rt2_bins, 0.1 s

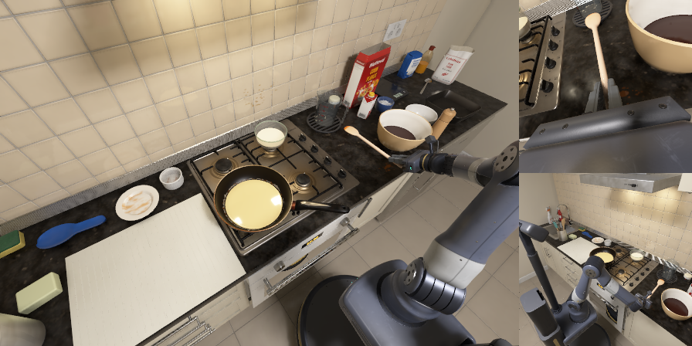R 456 -312 74, 81 7 -58, 9 -100 0, 12. Base. Camera 137 483 792, 56 -29 -78, -47 -88 -1

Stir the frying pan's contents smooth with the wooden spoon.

0 129 126 120 128 127 127 255 128 128 128
